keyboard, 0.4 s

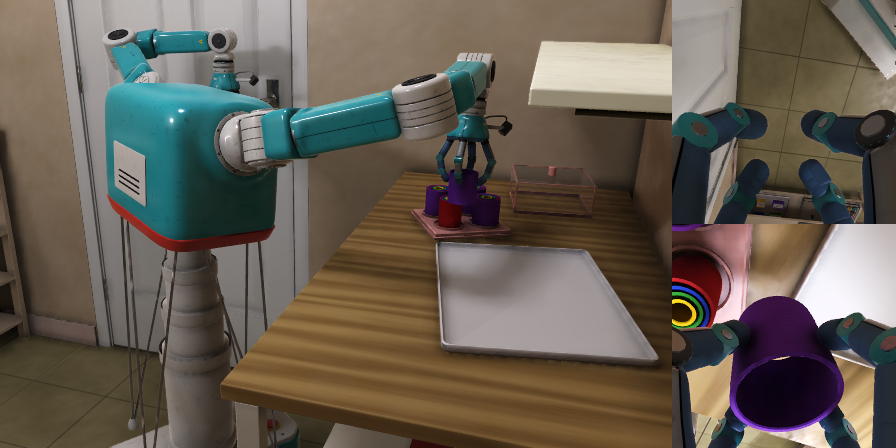R 262 332 1237, -7 98 -18, -43 -19 -88, 56, tips 0 -34 123, 34 0 123, 0 34 123, -34 0 123. L -318 313 1834, -1 100 0, 59 0 -81, 31, tips 0 23 123, 22 0 123, 0 -22 123, -22 0 123. Base. Camera 474, 0 33 94, 100 -1 0

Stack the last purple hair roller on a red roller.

R> a7 f5 w57 x16 thumb 0 7 -2 index -8 0 -2 middle 0 -8 -1 ring 8 0 -2
